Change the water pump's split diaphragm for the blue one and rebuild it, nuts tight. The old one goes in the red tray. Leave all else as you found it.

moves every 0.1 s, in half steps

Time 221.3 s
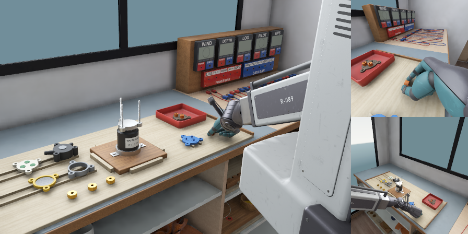C522 R538634551449576541563500578001t517534623i516562622m506537586r492531578l482532570e556587487

R501488504i501495499
R501480504499500498500t498503499i500499500
R501478504492500489500t501507497i500494499m500499498r500499497l501499499
R499484506481502477500t502505498i501495499m500498496r500499496l501499497
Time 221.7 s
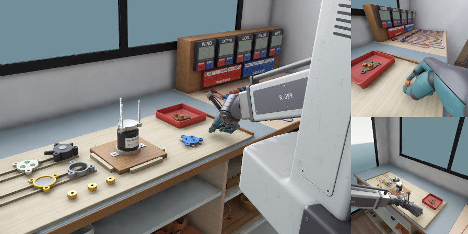C522 R538630551454580538563500577000t515536622i516562622m506536586r492531577l482532569e555583488

R496484505470502465500i501494499m500498496r500499496l501499496
R492486506464500457500m500498496r500499496
R492486506462500454500t501506498m500498496r500499496l501500497
R491486509460500452500t501507498i501494499m500499496r500499496l501500497
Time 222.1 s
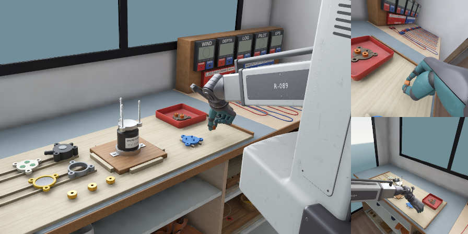C522 R538628551482597516564500577000t517535622i516561622m506534580r492530573l482531565e544574497

R491486509459500450500t501508497i501493498m500499496r500499496l501500497
R490490510456500450500t501509497m500499496r500499496l501500496
R491498511456500450500t501510496i501491498m500499496r500499496l501500496
R489506513458500449500t501509497m500499496r500499496l501500496
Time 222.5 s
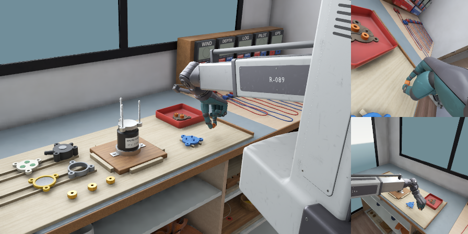C522 R537627552517597485563500578000t517536622i516562622m506533575r492529568l483531560e528570513

R491514511458502449500m500499496r500500496
R491516509459502450500i501491498m500500496r500500496l501500498
R493518507459500450500
R493520507460500452500
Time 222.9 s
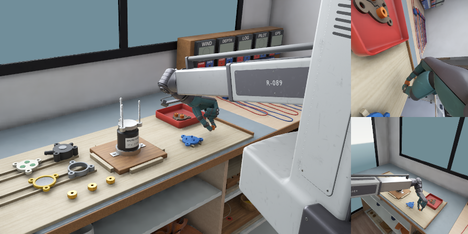C522 R537629552550577459563500577000t517535622i516560622m507532571r492528565l483531557e511580528

R495520506474500467500
R501520504485500483500t501507498i501495499r499501498l500500501
R503518500t500505498i500497499m500500503r499501500l500500503
R503516500499500498500m500501504r499501502l500500504
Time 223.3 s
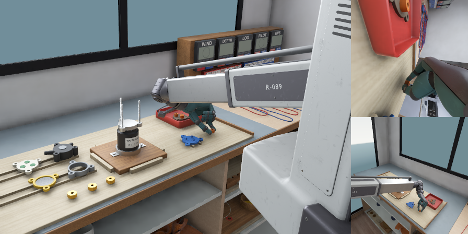C522 R536633552558566452563500577000t517536622i516562622m507533573r492529565l483531558e505589534

R501510502m500501505r500501503l501500505
R501506502t500504499m500501504
hold
Rr499500500l500500502
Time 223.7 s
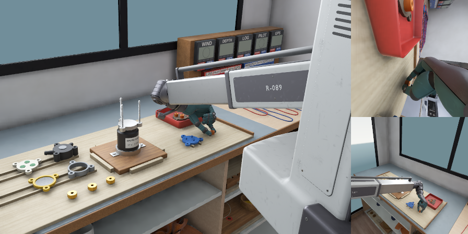C522 R537634552558566452563500577000t517535622i516562622m507534577r492530569l483531561e504590534

hold
hold
Rt500502499i500498500
Rt500500499i500501500r501500500l501500500
Rt500499500
